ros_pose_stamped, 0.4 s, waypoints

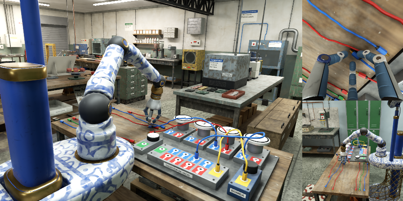R 560 165 907, 0 22 -98, -4 -98 -22, 27, tips 0 -22 147, 18 11 147, -19 11 147. Base. Camera -371 -610 1363, 74 62 -26, 64 -76 3
pose: {position: {x: 0.5595, y: 0.1646, z: 0.9074}, orientation: {x: -0.994, y: 0.019, z: 0.001, w: 0.110}}
gripper: {position: 0.0269}
thumb: {thumb_x: 0.0000, thumb_y: -0.0218, thumb_z: 0.1466}
index: {index_x: 0.0183, index_y: 0.0105, index_z: 0.1468}
middle: {middle_x: -0.0186, middle_y: 0.0107, middle_z: 0.1469}
base: {forward: 0.0000, left: 0.0000, turn_left: 0.000}

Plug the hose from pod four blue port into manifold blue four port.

pose: {position: {x: 0.5607, y: 0.1653, z: 0.9024}, orientation: {x: -0.998, y: 0.019, z: 0.000, w: 0.060}}
gripper: {position: 0.0285}
thumb: {thumb_x: 0.0000, thumb_y: -0.0225, thumb_z: 0.1468}
index: {index_x: 0.0192, index_y: 0.0110, index_z: 0.1471}
middle: {middle_x: -0.0193, middle_y: 0.0114, middle_z: 0.1473}
